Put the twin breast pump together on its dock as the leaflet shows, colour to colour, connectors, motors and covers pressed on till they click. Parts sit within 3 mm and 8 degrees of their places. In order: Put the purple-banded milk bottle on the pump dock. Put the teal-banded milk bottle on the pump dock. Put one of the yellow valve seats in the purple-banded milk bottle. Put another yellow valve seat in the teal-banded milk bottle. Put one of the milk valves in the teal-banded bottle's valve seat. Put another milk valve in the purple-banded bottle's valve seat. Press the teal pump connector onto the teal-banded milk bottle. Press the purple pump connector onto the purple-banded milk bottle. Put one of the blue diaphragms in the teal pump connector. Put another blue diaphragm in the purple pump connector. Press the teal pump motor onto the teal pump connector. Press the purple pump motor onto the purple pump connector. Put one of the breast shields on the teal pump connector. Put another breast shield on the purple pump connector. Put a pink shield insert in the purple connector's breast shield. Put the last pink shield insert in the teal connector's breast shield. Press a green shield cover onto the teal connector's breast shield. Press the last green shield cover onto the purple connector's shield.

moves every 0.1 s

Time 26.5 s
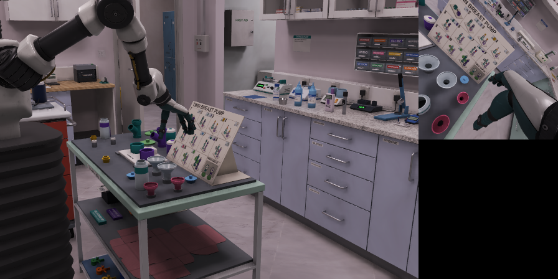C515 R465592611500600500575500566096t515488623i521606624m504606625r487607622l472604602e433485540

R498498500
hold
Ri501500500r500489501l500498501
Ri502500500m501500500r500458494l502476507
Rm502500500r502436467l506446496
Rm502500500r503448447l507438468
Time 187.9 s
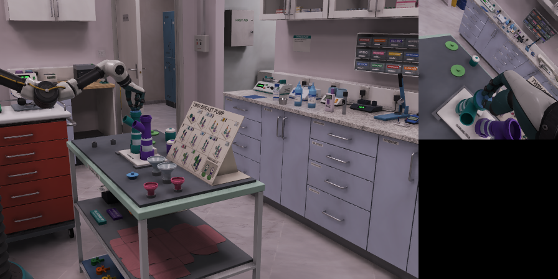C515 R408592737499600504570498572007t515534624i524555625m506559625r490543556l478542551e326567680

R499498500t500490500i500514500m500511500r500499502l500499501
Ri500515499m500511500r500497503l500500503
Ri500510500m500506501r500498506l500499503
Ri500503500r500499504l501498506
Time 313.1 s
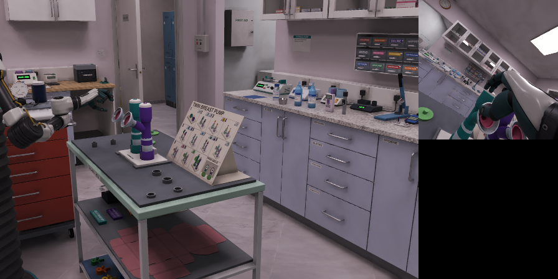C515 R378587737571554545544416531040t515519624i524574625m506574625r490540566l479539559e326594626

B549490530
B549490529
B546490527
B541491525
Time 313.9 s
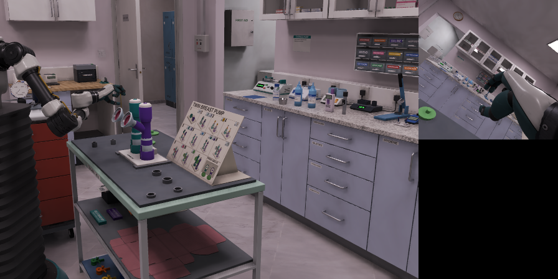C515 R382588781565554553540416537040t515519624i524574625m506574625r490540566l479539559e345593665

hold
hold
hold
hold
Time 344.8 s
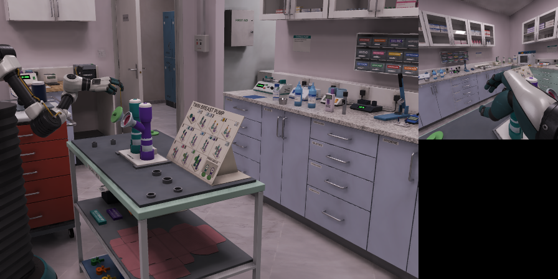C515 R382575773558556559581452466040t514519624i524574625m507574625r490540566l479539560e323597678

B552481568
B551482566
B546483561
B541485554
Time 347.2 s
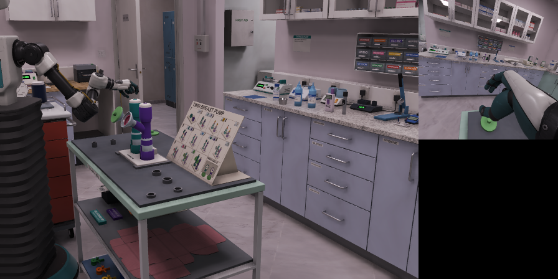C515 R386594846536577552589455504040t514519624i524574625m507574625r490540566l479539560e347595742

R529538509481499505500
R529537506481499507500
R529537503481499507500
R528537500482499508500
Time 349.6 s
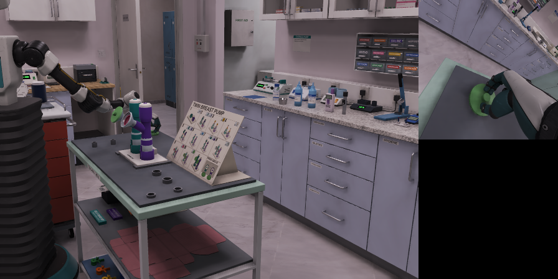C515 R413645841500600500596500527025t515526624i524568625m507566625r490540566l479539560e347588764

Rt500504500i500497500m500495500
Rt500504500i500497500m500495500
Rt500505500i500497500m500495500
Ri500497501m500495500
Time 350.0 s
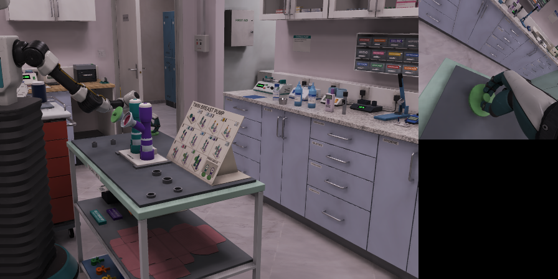C515 R413645841500600500596500527018t515530625i524565625m507561626r490540566l479539560e347588764

Rt499500500i500497501m499500500
Ri500496500
Rt500500499i500494499
R499498498i500494500
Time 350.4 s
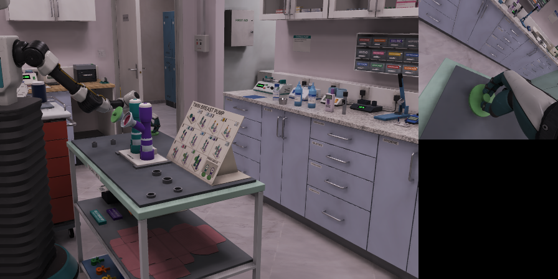C515 R413645841500600500596500527017t515529624i524560625m506562626r490540566l479539560e347588764

Rt500502500i500499500m500499500
Rt501510498i499498499m500496498r500500499l500500499
Rt502518495i499495497m500493497r500500497l500500497
Rt502522492i498491496m500490495l501500497
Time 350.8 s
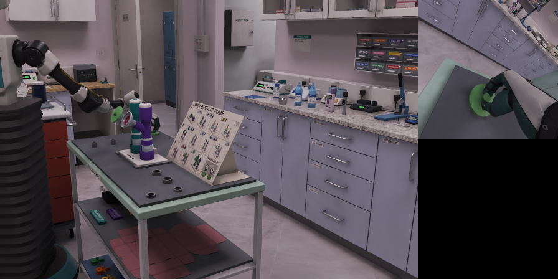C515 R413645840500600500596500527013t515532624i524560625m506561625r490540564l478539558e347588764

Rt501516495i499492497m500493497r500500497
R498492500501500499500m500492497r500500497l501501497
R497481500501500497500
R496469501502501494500r500500497
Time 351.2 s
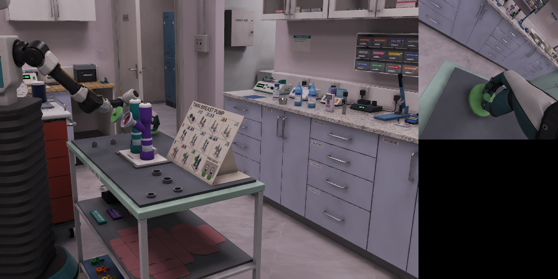C515 R412640841503600501596497527013t515532624i524560625m506561625r491540561l479540555e348588762

R493460502504502492500r499500497l500500498
R488453502506503489500
R484447502508504487500t501516495r500501497l500500498
R479445500510505486500t501518494i498491497m499490496r500501498l500501498
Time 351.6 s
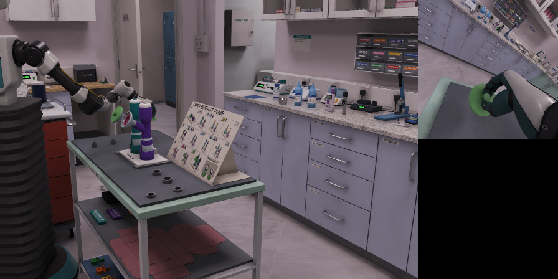C515 R408621842519598510596480521013t515532624i524560625m506561625r490541558l479540553e350589756

R476445497512505486500t502520493i498490496m499489495
R474446493514505487500t502521492i497489496r500501499
R472447491515504488500l500501499
R471449488516504489500r500502499
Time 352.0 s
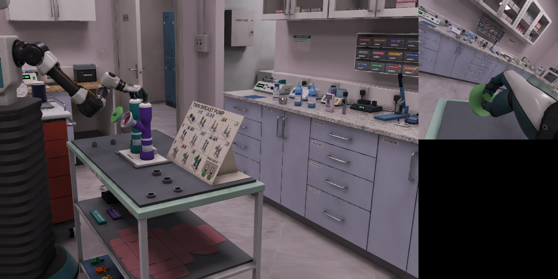C515 R398600840537589526591459509012t515532624i523560625m506560625r490542556l478541551e351590748

R470451485516504490500
R469452482517504491500
R468453479518503492500
R469455477519503493500
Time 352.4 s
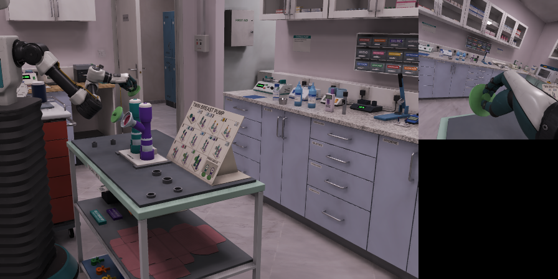C515 R387580833549575545585448493012t515532624i523560625m506560625r490543556l478542551e352591742

R471458475519503495500
R473462475517502496500
R475466476516502497500
R479472478514502498500
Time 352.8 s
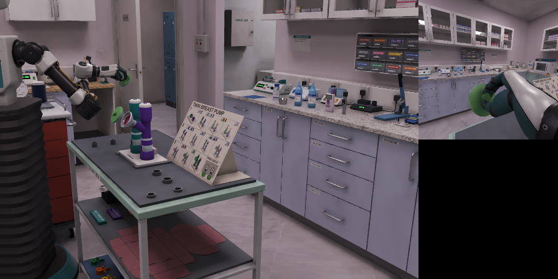C515 R377565823554559559582448477012t515532624i523560625m506560625r490543556l478542551e353590736

R482477481512501499500
R485480484510501499500t500518494i499491497m500491496
R488483486509501499500t500514496i499492498m500493497
R491488490507501500500
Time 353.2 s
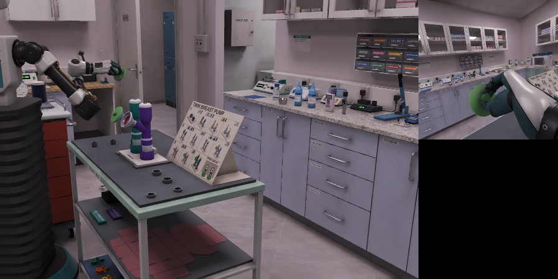C515 R372558817556550566581450469013t515532624i524559625m506560625r490543556l478542551e353590733

R494494495
Ri499493497
hold
hold
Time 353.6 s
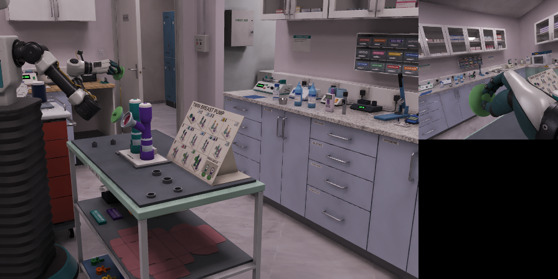C515 R371557816556549567581451468013t514531624i524559625m506560625r490543556l478542551e353590733

hold
R498498502
R497498503
R496499503
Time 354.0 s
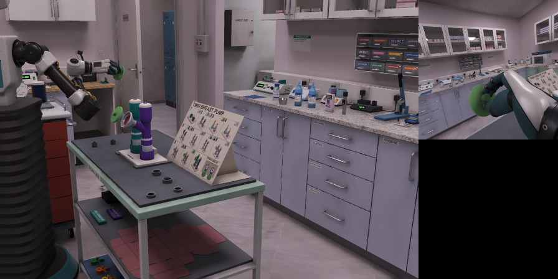C515 R371557816556549567581451468013t514531624i524559625m506560625r490543556l478542551e352591733

hold
hold
hold
hold
B495501495
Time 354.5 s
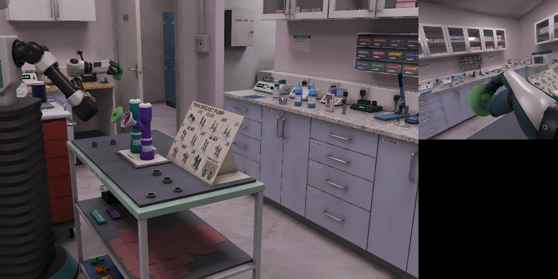C515 R371557816556549567581451468013t514531624i524559625m506560625r490543556l478542551e351592734

B486502485
B474504473
B462505461
B450508450
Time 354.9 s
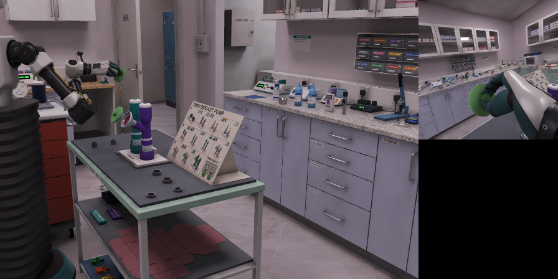C515 R376557795561549562578451461013t514531624i524559625m506560625r490543556l478542551e350592717

B442509441
B438511436
B434512431
B434512431
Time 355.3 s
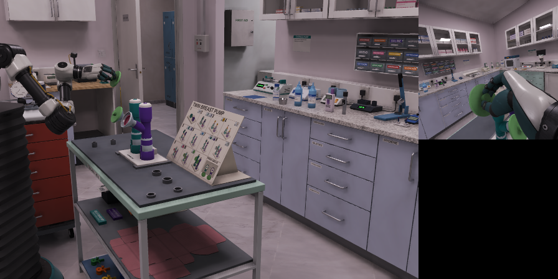C515 R381557742572549549569451447013t514531624i524559625m506560625r490543556l478542551e340592675

B435512432
B439511437
B444510442
B453508450
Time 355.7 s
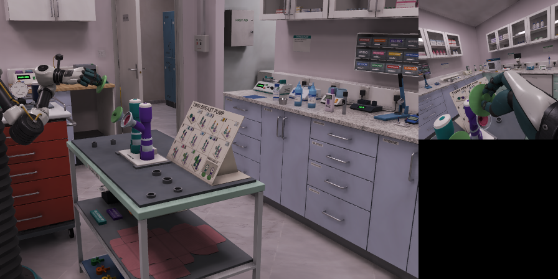C515 R375557694580549536559451436013t514531624i524559625m506560625r490543556l478542551e323593634

B464506461
R501500507499500500500 B474503473
Rt502516495 B486502486
hold
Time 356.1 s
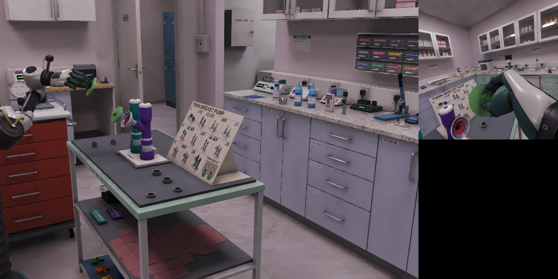C515 R371557677582549530554451432013t515532624i524559625m506560625r490543556l478542551e313593617

hold
hold
hold
hold
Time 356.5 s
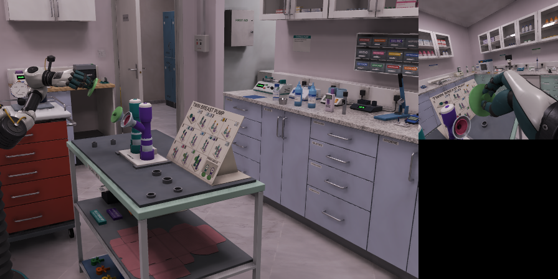C515 R372557679582549530555451432013t515532624i524559625m506560625r490543556l478542551e313592616

hold
hold
hold
hold
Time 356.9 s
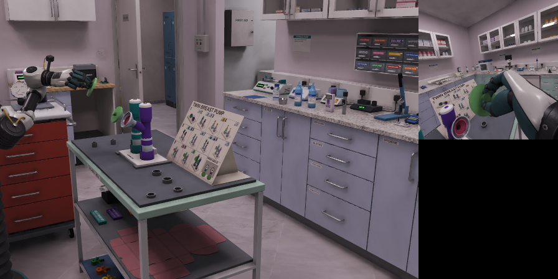C515 R372557678582549530554451432013t515532624i524559625m506560625r490543556l478542551e313592616

R506506508500499500500
R512513512500497500500
R517520515500496500500
R520523516500496501500
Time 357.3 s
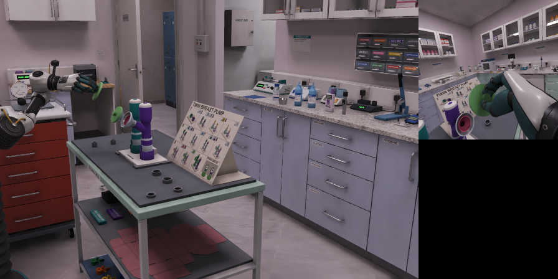C515 R377563682581549533557451434013t515532624i524559625m506560625r490543556l478542551e313592615

R522528518500495502500
R523532518500494502500t502518494i498492497m500492496
R522535516501494502500t502520493i498491497m500490496
R520533512501495503500t502522492i498490496
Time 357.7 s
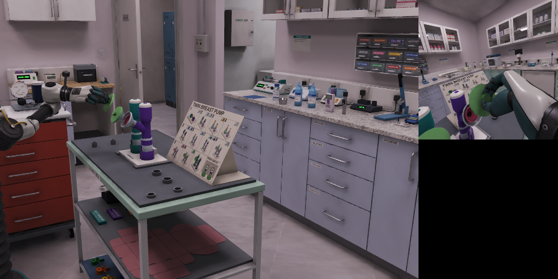C515 R387577689576551539563453438013t515532624i524559625m506560625r490543556l478542551e311593615

R517530510501496503500
R515526508501497503500
R512522507501497502500m499489495
R510518506501498502500t502518494i498492497m500491496
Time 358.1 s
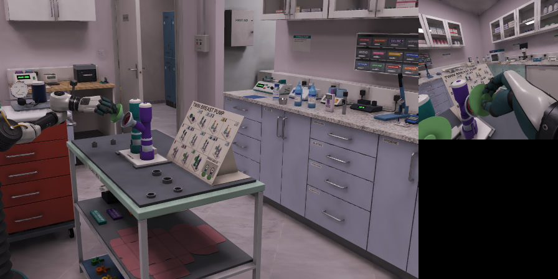C515 R393587692573553543568456441012t515532624i524559625m506560625r490543556l478542551e310594615

R508513505t501515496i499493498m500492497
R507508505500499501500
R504503504
R501500502
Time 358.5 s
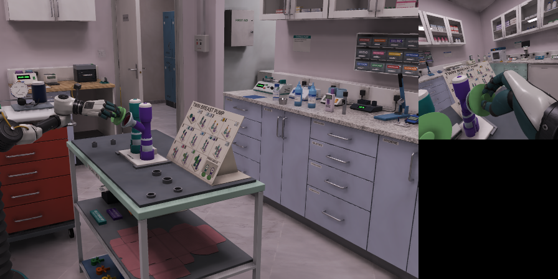C515 R395591693571554544569457441013t515532624i524559625m506560625r490543556l478542551e310595617

hold
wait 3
R499498499
hold
hold
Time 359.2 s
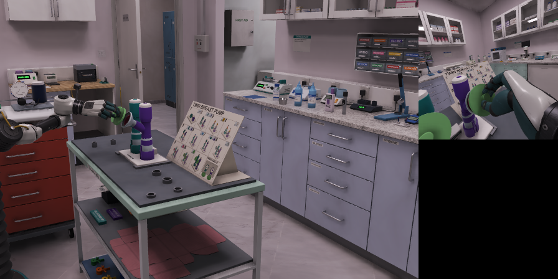C515 R395591693571554544569457441013t515532624i524559625m506560625r490543556l478542551e310594616

hold
R507499505497500506500
R514499510494500511500
R515499511493500511500t502517494
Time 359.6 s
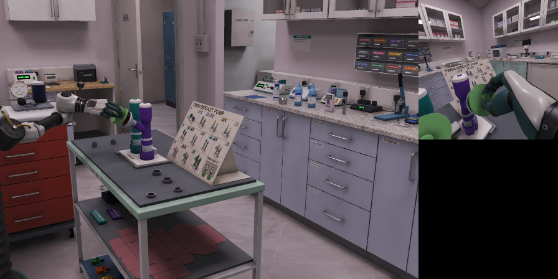C515 R398591694567561542572460443013t515532624i524559625m506560625r490543556l478542551e312594620

R509501508495500508500t502515495
R504502504
R500501501
R498502500500500499500
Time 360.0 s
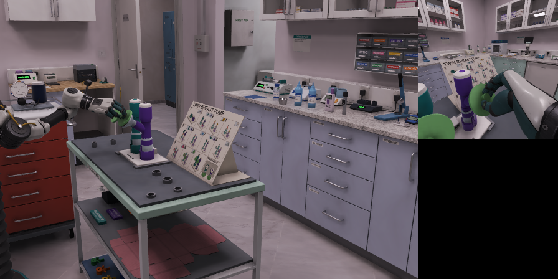C515 R401593696562567539575463444013t515532624i524559625m506560625r490543556l478542551e314594625

R498503500501500497500
R500504501503500495500
R500504501505500493500
R500504501505500492500
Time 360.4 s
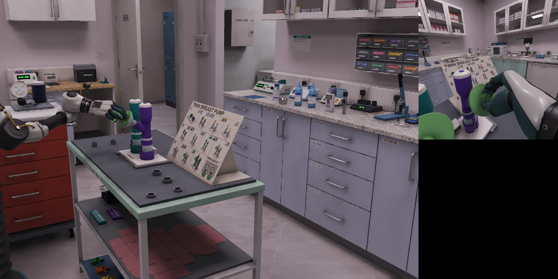C515 R401594696566562542572461443013t515532624i524559625m506560625r490543556l478542551e312596624

R500504501505500492500
Rt501516494m499491496
Rt502519494i498491497
Rt502521493i497490497m499489495
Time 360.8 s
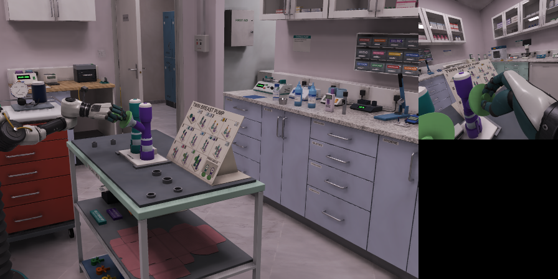C515 R401595696571555544569458441013t515532624i524559625m506560625r490543556l478542551e310597623

Rt502522492i497489496
Rt502521492
R500501502
R501506502500500502500
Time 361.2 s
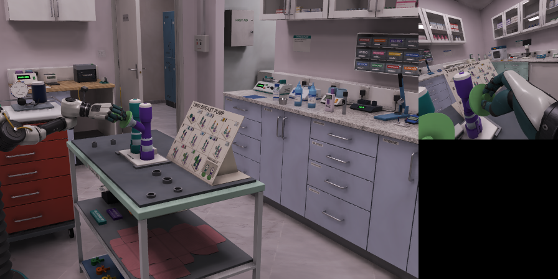C515 R401595696571555544569458441012t515533624i523560625m505560625r490543556l478542551e310597623

R502512503499500503500
R503518503499500505500
R504522504
R506522504499500505500
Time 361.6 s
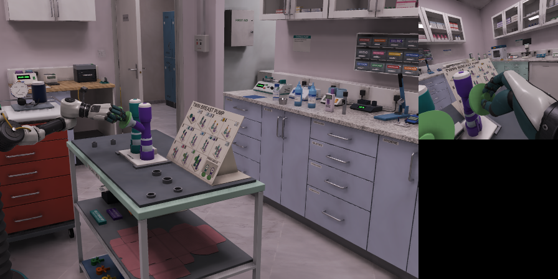C515 R400596696571555545569459441012t516534624i524561625m505561625r490543556l478542551e309597624

hold
R507514502499500504500
R505506501499500503500
R499497497499500501500
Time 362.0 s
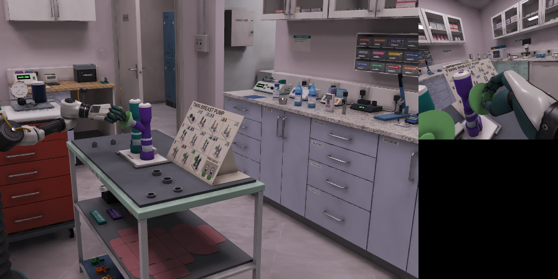C515 R401596696571555544569459441011t517534623i525561625m505560625r490543556l478542551e309597624

R491489494499500500500
R489488494
Rt501518494i498490497m501491496
R495494500t500514496i499492498m501493497
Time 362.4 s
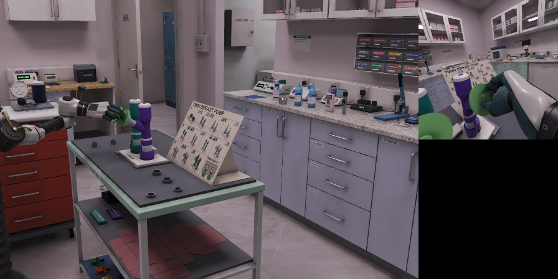C515 R399593695571555544569458441012t517533624i524561625m505560625r490543556l478542551e310596620

hold
Rt500515495
hold
hold
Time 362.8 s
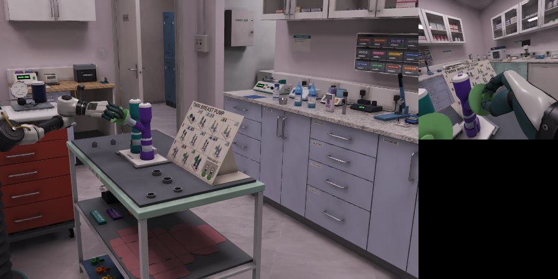C515 R398593695571555544569458441012t516533624i525560626m506560625r490543556l478542551e310596620

R501500503500501501500
R503501505500503501500
R505503507
R505503506500501501500
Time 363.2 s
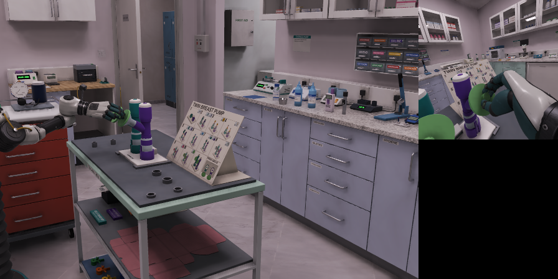C515 R400594696572556542568459439012t516533624i525560626m506560625r490543556l478542551e309597624

R504504504501500500500t502515495
R502503502503501499500
R500502501
Rt502518494i498491497
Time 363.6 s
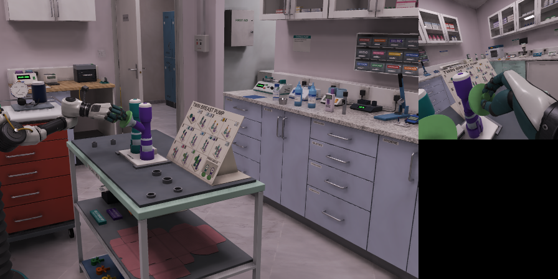C515 R401595697572554543567460437012t517533624i525560626m506560625r490543556l478542551e309598626

Rt502520493m500491496
Rt502522492i497489496m499490496
hold
Rt501513496i498493498m500494498
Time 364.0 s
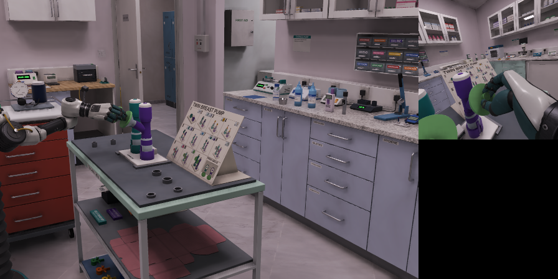C515 R401595697572554543567460437012t517534624i524561626m505560625r490543556l478542551e309598626

R500500501500500500500t500502500i500499500m501499500
Rt500498500i501502500m501502500
Rt500496500i500504500m501504500
Rt500492500i500509500m500508500r500499501l500499501
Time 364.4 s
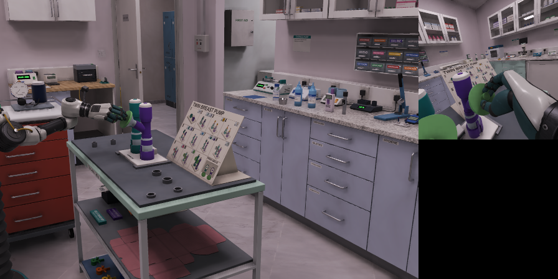C515 R401595697572554543567460437017t517531624i525564626m506563626r490543556l478542551e309598626

R499499501t499486500i500514499m500513499r500499502
R498498500t498485500i499513499m500513499r500498506l501498505
R497496499t498487499i499508499m500511499r500499504l501499504
R496495499t499495500i499500500m500502500r500497504l501499506
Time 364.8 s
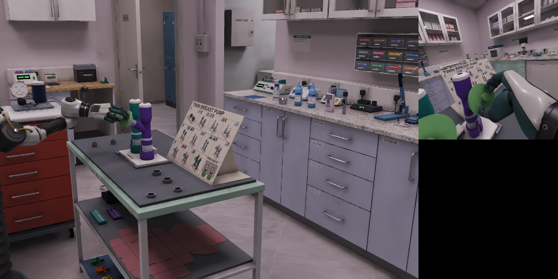C515 R401595697572554543567460437047t515515624i524577625m506578625r490541561l479540555e309598625

Rt500503500i500497500m500497500r500498503
Rm500496501r500499503l500499504
Rt500505500i500498500l500500502
Rr500500502l500500501
R499498500m500499500r500501502
